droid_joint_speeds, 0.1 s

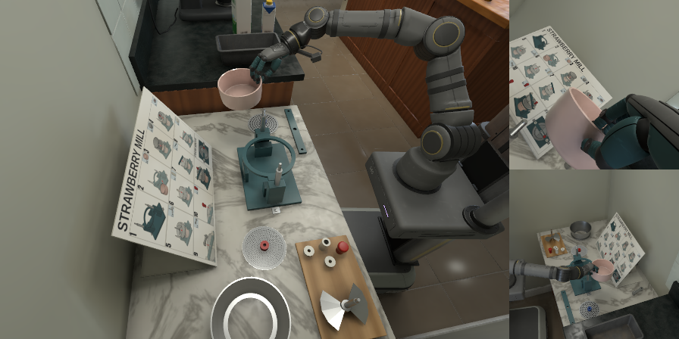R joints 80 43 68 78 16 44 -67, 574 -188 241, 38 19 -91, 82 39 42, 0, tips 14 38 101, 18 48 104, 2 49 104. Torso joints 453. Base. Camera 600 461 666, -2 -60 -80, -100 0 3

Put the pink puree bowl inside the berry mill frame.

[0.19, -0.01, 0.28, -0.22, 0.06, 0.90, -0.19, 1.00, 0.000, 0.000, 0.000, 0.006, -0.012, -0.011, 0.000, 0.000, 0.000, 0.000, 0.000, 0.000, 0.00]
